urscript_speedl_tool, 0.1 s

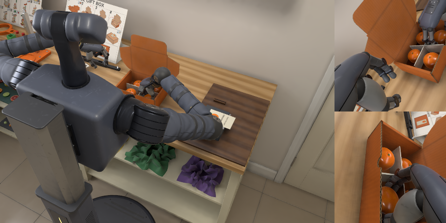R -70 978 1094, 7 100 6, -65 0 76, 47, tips 15 12 124, 24 74 125, 6 74 125, -10 43 56, -22 41 51. L -298 842 1170, 12 99 7, -87 14 -47, 31, tips 15 -24 124, 24 -70 125, 7 -70 125, -10 -40 66, -21 -39 60. Base. Camera 1815, 1 70 71, 100 -2 0

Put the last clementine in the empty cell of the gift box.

speedl(in_tool([0.000, 0.000, 0.000, 0.00, 0.00, 0.00]), a=5) # right
rq_move(131) # right
set_thumb([0.000, -0.041, 0.000]) # right
set_index([0.001, 0.021, 0.000]) # right
set_middle([0.000, 0.021, 0.005]) # right
set_ring([0.000, 0.000, 0.000]) # right
set_little([0.000, 0.000, 0.000]) # right
speedl(in_tool([0.000, 0.000, 0.000, 0.00, 0.00, 0.00]), a=5) # left
rq_move(174) # left
set_thumb([0.000, 0.000, 0.000]) # left
set_index([0.000, 0.000, 0.000]) # left
set_middle([0.000, 0.000, 0.000]) # left
set_ring([0.000, 0.000, 0.000]) # left
set_little([0.000, 0.000, 0.000]) # left
set_base([0.000, 0.000, 0.00])
